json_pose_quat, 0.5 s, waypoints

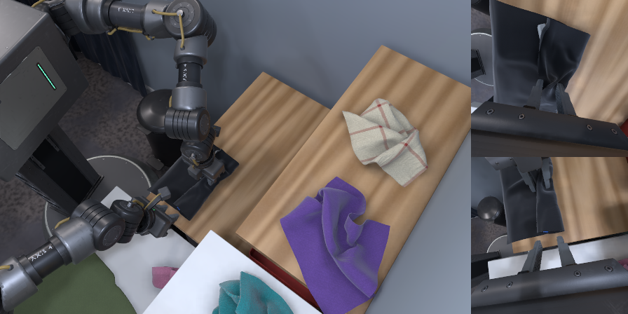R 519 -47 865, 9 48 -87, 98 -19 0, 30. L 550 102 831, 0 0 -100, 98 -19 0, 26. Base. Camera 858 -269 1842, -23 41 -88, 90 44 -3
{"right": {"position": [0.519, -0.047, 0.865], "rotation": [0.162, -0.746, -0.615, -0.197], "gripper": 0.030}, "left": {"position": [0.550, 0.102, 0.831], "rotation": [0.003, -0.772, -0.636, 0.000], "gripper": 0.026}, "base": [0.000, 0.000, 0.000]}

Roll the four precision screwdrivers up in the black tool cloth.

{"left": {"position": [0.550, 0.102, 0.832], "gripper": 0.018}}
